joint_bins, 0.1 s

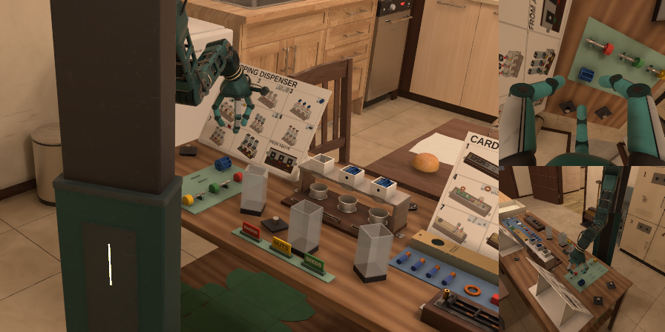R joints 2 28 75 -22 -71 -145, 581 -56 156, -3 0 -100, -81 58 3, 61, tips 0 -39 153, 34 20 153, -33 19 152. Torso joints 779. Base. Camera -1170 -495 883, 88 19 -43, 24 -97 6

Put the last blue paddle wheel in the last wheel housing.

122 130 111 115 129 160 106 128 128 128 128 128 128 128 128 128 128 128 128 128
